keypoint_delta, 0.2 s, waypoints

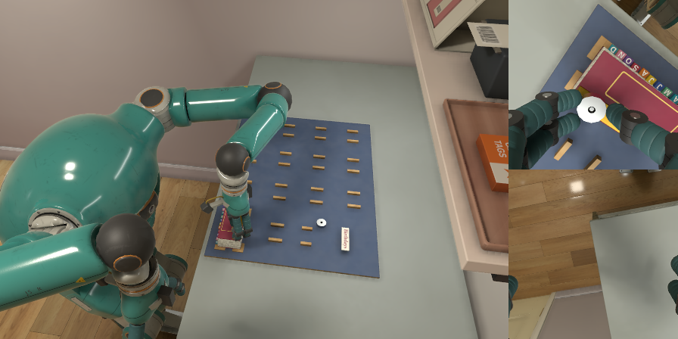R -163 681 321, 0 100 0, 27 0 96, 126, tips 0 -75 146, 12 74 147, -12 74 147. L -47 864 665, 0 100 0, -42 1 91, 21, tips 0 20 145, 12 -18 146, -12 -19 147. Base. Camera 1754, 0 70 71, 100 0 0

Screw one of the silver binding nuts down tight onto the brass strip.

R500500500 L516488504491501511508501489t500507500i500492500m500492500 B500500500
